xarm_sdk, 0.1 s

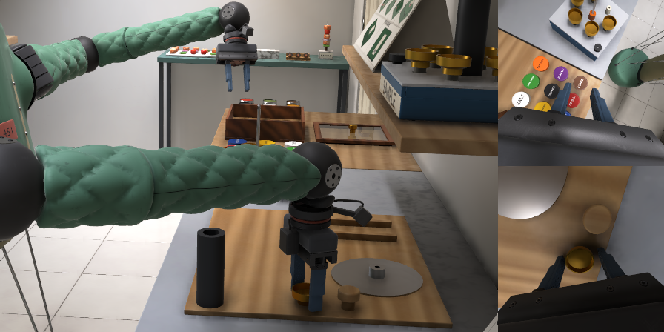R 755 -345 27, 0 0 -100, 39 -92 0, 62. L 571 599 198, 12 -47 -88, -97 -25 1, 37. Base. Camera 712 -1442 547, -5 96 -27, 100 6 3
right.set_servo_cartesian([755.3, -344.6, 26.6, -180.0, -0.2, 22.8])
right.set_gripper_position(477)
left.set_servo_cartesian([571.0, 599.0, 197.7, 179.6, -28.7, -75.2])
left.set_gripper_position(283)
base.move(0.0, 0.0, 0.0)

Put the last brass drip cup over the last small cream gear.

right.set_servo_cartesian([755.2, -344.0, 26.5, -180.0, -0.1, 22.3])
right.set_gripper_position(276)
left.set_servo_cartesian([571.0, 599.2, 197.5, 179.6, -28.7, -75.2])
